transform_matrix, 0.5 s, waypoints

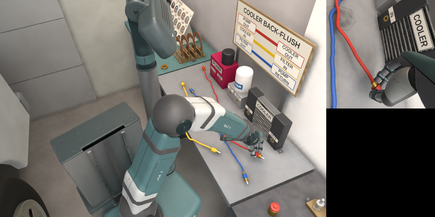R 103 513 815, 32 1 -95, -35 93 -11, 12, tips 15 31 124, 21 59 125, 4 58 125. Base. Camera 404 -67 1696, -61 36 -71, 58 81 -10
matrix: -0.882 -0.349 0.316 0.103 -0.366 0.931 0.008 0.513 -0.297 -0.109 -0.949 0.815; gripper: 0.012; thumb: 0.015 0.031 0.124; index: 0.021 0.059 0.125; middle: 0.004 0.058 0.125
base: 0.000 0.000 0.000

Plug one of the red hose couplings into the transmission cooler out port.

matrix: -0.685 -0.576 0.447 0.091 -0.659 0.751 -0.041 0.517 -0.312 -0.322 -0.894 0.823; gripper: 0.000; thumb: 0.016 0.044 0.120; index: 0.021 0.052 0.123; middle: 0.005 0.053 0.123
